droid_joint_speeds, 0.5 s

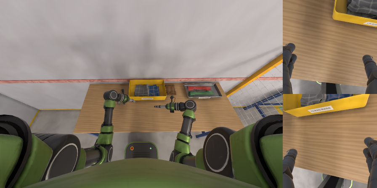R joints 22 -11 112 65 -103 70, 445 -194 212, 37 35 -86, 13 -94 -32, 126, tips 0 -75 145, 12 74 146, -12 74 147. L joints -2 -4 113 39 -89 99, 491 137 212, 24 0 -97, 8 -100 2, 126, tips 0 75 145, 12 -74 147, -12 -74 147. Torso joints 837. Base. Head 0 58. Camera 103 0 978, 53 0 -85, 0 -100 0

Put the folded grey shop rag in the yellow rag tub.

[0.00, 0.00, -0.01, 0.00, 0.00, 0.00, 0.00, 0.000, 0.000, 0.000, 0.000, 0.000, 0.000, 0.000, 0.000, 0.000, 0.00, 0.00, -0.01, 0.00, 0.00, 0.00, 0.00, 0.000, 0.000, 0.000, 0.000, 0.000, 0.000, 0.000, 0.000, 0.000, 0.000, 0.000, 0.000, 0.000, 0.00, 0.00]
